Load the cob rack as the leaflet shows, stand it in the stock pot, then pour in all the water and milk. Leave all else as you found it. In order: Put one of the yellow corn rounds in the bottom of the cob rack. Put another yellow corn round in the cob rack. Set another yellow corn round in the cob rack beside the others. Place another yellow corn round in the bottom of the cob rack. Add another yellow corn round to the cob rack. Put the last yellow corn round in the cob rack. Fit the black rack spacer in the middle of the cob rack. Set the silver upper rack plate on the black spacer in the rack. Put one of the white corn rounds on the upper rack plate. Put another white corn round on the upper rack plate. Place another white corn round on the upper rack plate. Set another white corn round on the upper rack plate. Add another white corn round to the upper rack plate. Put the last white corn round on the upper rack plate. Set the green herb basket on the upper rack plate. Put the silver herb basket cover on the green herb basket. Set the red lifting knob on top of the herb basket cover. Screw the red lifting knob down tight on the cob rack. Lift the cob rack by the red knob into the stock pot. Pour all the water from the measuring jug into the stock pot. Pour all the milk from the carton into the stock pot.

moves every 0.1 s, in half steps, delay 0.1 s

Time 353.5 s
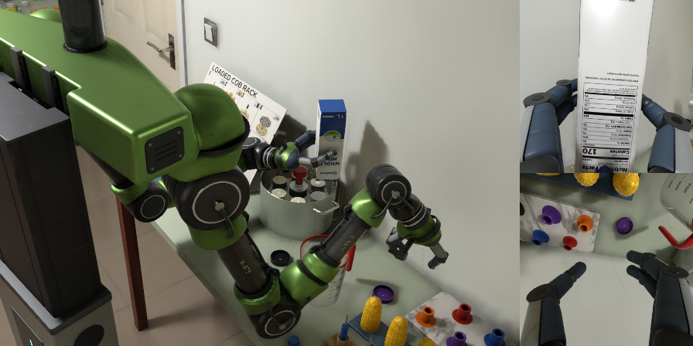C536 R593713471519594528417500556058t500462646i512536647m488537646e510721439 L552697561593462501504507400061t500543645i512464646m488464646e431719526

hold
hold
hold
hold
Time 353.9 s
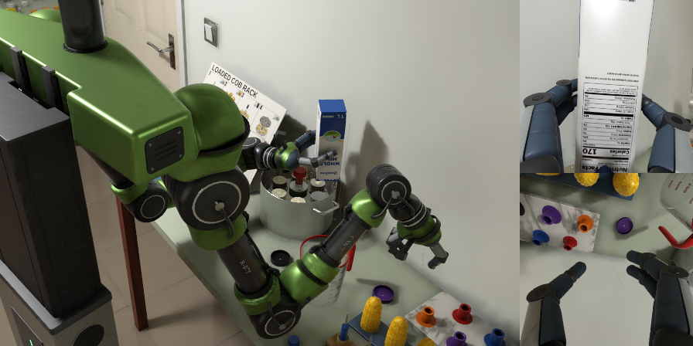C536 R593713471519594528417500556058t500462646i512536647m488537646e510721439 L552697561593462501504507400061t500543645i512464646m488464646e431719526

hold
hold
hold
hold
